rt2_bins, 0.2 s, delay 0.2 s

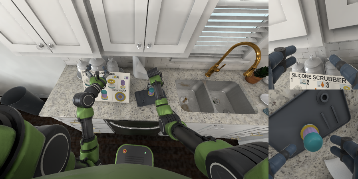R 623 -119 1048, 16 16 -97, 15 97 19, 63, tips 0 -41 145, 12 40 147, -12 40 147. L 541 272 1362, 95 33 -1, 31 -90 -31, 62, tips 0 39 145, 12 -40 147, -12 -40 147. Base. Head 5 57. Camera 103 6 1828, 54 5 -84, 9 -100 0

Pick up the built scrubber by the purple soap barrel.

0 125 130 134 161 117 85 127 128 128 128 128 128 128 128 128 128 119 96 102 119 145 111 117 128 128 128 128 128 128 128 128 128 128 128 128 128 128
